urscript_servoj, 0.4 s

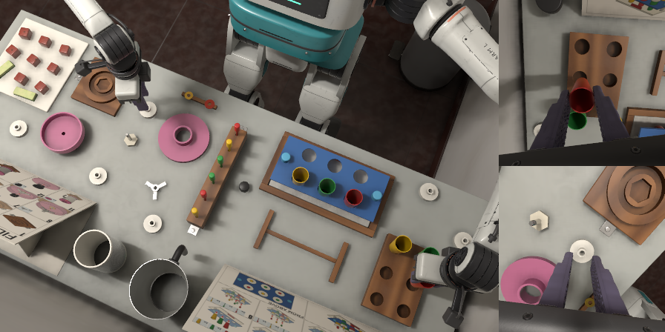R joints 101 62 -112 126 -93 77 -55, 361 -256 72, 0 0 -100, -89 -46 0, 28. L joints 90 64 -88 70 89 -91 19, 505 499 124, 1 0 -100, 22 -98 0, 34. Torso joints 370. Base. Camera 718 198 1185, -26 -12 -96, -40 92 -1
servoj([1.7626, 1.0875, -1.9512, 2.1945, -1.6210, 1.3467, -0.9518]) # right
rq_move(200) # right
servoj([1.5662, 1.1197, -1.5355, 1.2280, 1.5563, -1.5945, 0.3256]) # left
rq_move(187) # left
set_torso([0.370])
set_base([0.000, 0.000, 0.0000])

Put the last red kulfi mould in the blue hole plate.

servoj([1.7151, 1.1932, -1.5295, 1.5253, 1.6153, -1.7493, 0.5546]) # left
rq_move(254) # left
set_base([0.000, 0.000, 0.0004])
